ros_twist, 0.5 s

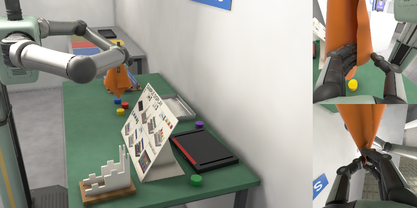R 515 36 1202, 8 98 -17, -100 9 1, 0, tips 0 -7 146, 23 -1 145, 0 10 149, -23 -1 145. L 495 93 1050, -53 -84 -9, -85 53 0, 26, tips 0 23 145, 23 -21 147, 0 -21 147, -23 -21 147. Base. Camera 273 -1489 1617, 26 87 -43, 96 -29 1

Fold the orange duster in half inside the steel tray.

right_twist: {linear: {x: 0.000, y: 0.000, z: 0.000}, angular: {x: 0.00, y: 0.00, z: 0.00}}
right_gripper: {position: 0.000}
right_thumb: {thumb_x: 0.000, thumb_y: 0.000, thumb_z: 0.000}
right_index: {index_x: 0.000, index_y: 0.000, index_z: 0.000}
right_middle: {middle_x: 0.000, middle_y: 0.000, middle_z: 0.000}
right_ring: {ring_x: 0.000, ring_y: 0.000, ring_z: 0.000}
left_twist: {linear: {x: 0.000, y: -0.005, z: 0.000}, angular: {x: 0.00, y: 0.00, z: 0.00}}
left_gripper: {position: 0.023}
left_thumb: {thumb_x: 0.000, thumb_y: 0.000, thumb_z: 0.001}
left_index: {index_x: 0.000, index_y: 0.001, index_z: 0.000}
left_middle: {middle_x: 0.000, middle_y: 0.001, middle_z: 0.000}
left_ring: {ring_x: 0.000, ring_y: 0.001, ring_z: 0.000}
cmd_vel: {linear: {x: 0.000, y: 0.000}, angular: {z: 0.000}}
